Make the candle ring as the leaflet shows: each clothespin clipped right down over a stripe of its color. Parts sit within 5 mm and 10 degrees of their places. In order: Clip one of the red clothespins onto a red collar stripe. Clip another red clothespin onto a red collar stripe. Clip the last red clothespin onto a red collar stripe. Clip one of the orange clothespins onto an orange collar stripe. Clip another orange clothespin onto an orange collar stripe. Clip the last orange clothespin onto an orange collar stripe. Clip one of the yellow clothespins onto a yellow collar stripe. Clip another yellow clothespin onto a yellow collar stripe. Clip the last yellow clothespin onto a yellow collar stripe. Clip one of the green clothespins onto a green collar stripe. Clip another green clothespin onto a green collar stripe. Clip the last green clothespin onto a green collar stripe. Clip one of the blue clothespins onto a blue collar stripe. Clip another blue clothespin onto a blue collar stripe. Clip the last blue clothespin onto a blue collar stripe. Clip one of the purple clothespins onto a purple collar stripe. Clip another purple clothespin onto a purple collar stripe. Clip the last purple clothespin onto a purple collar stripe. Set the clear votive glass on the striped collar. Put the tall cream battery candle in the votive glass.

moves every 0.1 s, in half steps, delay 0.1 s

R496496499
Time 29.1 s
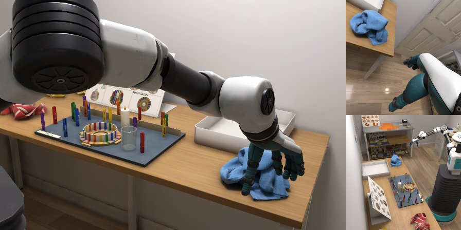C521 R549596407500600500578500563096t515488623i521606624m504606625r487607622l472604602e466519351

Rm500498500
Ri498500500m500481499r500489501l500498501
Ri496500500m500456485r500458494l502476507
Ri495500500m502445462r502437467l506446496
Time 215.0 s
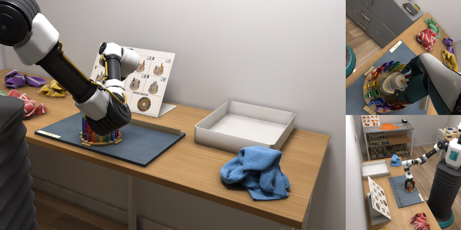C521 R438617557500600499405500532030t514516624i515578625m506543573r490541564l478540558e459588476

R430428454t501493500r500499501l500500501
R408430437r500499501
R397440429
R404450434
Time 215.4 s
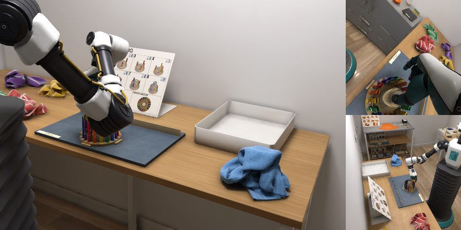C521 R427605550500600500405500532047t515505624i515589625m507543574r490540566l478539559e460589474

R424466451
R450480469
R474492484
hold
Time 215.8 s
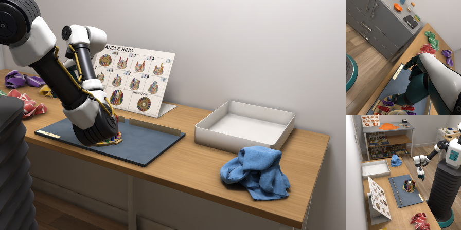C521 R413598539500600500405500532047t515505624i515589625m507543574r490540566l478539559e450595472

hold
hold
hold
hold
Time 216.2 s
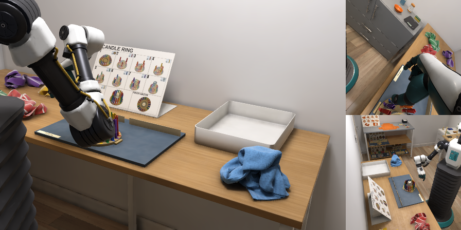C521 R412597539500600499405500532047t515505624i515589625m507543574r490540566l478539559e449596472

R496498501
hold
hold
R498498502
hold
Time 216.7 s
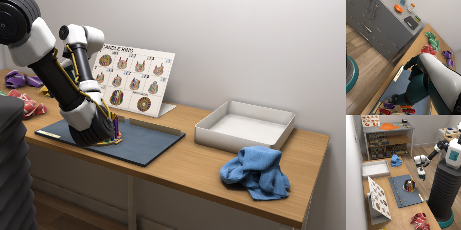C521 R412597539500600499405500532047t515505624i515589625m507543574r490540566l478539559e448596472

hold
R496498499
hold
hold
hold
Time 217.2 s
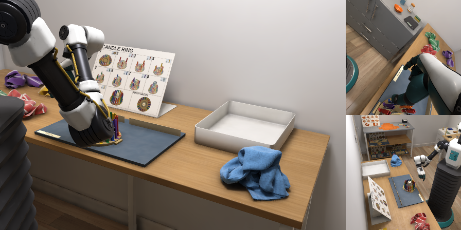C521 R412598539500600499405500532047t515505624i515589625m507543574r490540566l478539559e448596473

hold
hold
hold
hold
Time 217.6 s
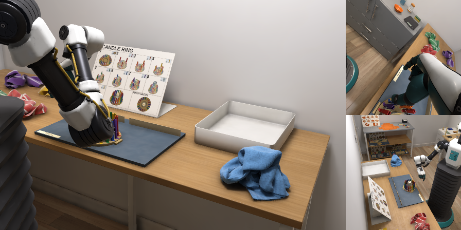C521 R412598539500600499405500532047t515505624i515589625m507543574r490540566l478539559e448596473

hold
hold
hold
hold
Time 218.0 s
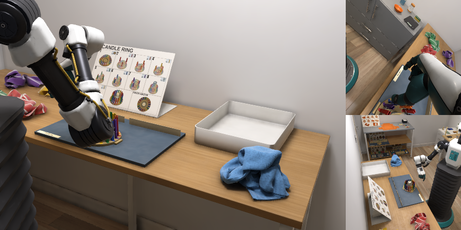C521 R412598539500600499405500532047t515505624i515589625m507543574r490540566l478539559e448596473

done
